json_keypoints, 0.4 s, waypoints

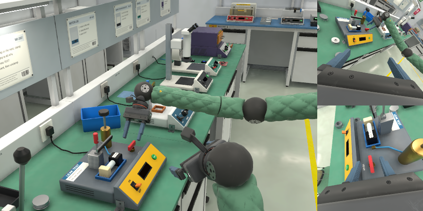R 933 256 976, -24 67 -71, 94 33 0, 54. L 480 490 1179, 73 -49 -48, -36 -87 34, 110. Camera 103 1077 1640, 58 -70 -41, -77 -63 -1
{"right": {"points": [961.9, 175.7, 1061.2, 898.7, 243.2, 976.3, 968.2, 267.9, 976.3]}, "left": {"points": [392.9, 548.4, 1236.2, 456.8, 433.1, 1200.7, 504.0, 546.1, 1156.9]}}

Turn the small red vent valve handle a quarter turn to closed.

{"right": {"points": [958.5, 182.4, 1035.1, 895.4, 250.1, 950.3, 964.8, 274.8, 950.3]}, "left": {"points": [393.5, 549.2, 1235.5, 457.3, 434.0, 1200.0, 504.5, 546.9, 1156.2]}}
